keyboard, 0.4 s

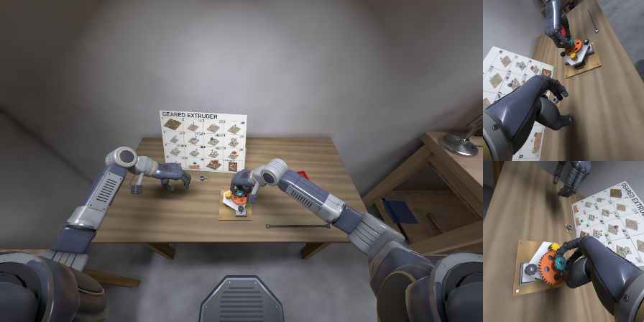R -1 636 359, 0 100 1, -86 0 50, 6, tips 9 36 122, 34 63 125, 3 52 120, -10 42 56, -22 42 51. L -259 605 366, 0 100 0, -94 0 -35, 39, tips 15 -20 124, 24 -74 125, 6 -73 125, -10 -40 66, -22 -39 60. Base. Head 0 50. Camera 732, 0 77 64, 100 0 0

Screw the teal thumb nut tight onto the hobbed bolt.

R> q2 z3 thumb -15 -39 22 index 14 26 11 middle -2 15 7 ring 1 0 0
